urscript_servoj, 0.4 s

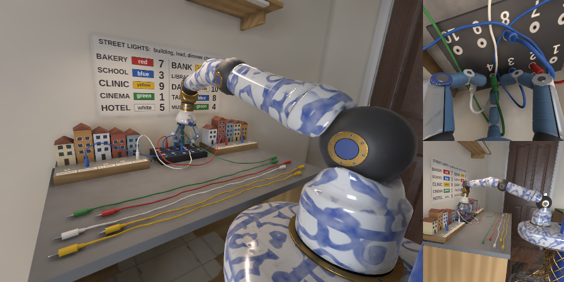R joints 0 66 -15 35 18 75 -56, 731 -36 50, 11 5 -99, 69 72 11, 27, tips 0 -22 129, 18 12 132, -17 12 132. Torso joints 493. Base. Camera -45 341 279, 80 -55 -25, -56 -83 4
servoj([-0.0014, 1.1459, -0.2640, 0.6143, 0.3170, 1.3009, -0.9724])
rq_move(207)
set_thumb([0.000, -0.022, 0.129])
set_index([0.018, 0.012, 0.132])
set_middle([-0.017, 0.012, 0.132])
set_torso([0.493])
set_base([0.000, 0.000, 0.0000])

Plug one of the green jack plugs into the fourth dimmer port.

servoj([-0.0455, 1.1177, -0.3038, 0.6286, 0.2730, 1.2895, -0.9334])
rq_move(210)
set_thumb([0.000, -0.020, 0.132])
set_index([0.018, 0.011, 0.132])
set_middle([-0.018, 0.010, 0.133])
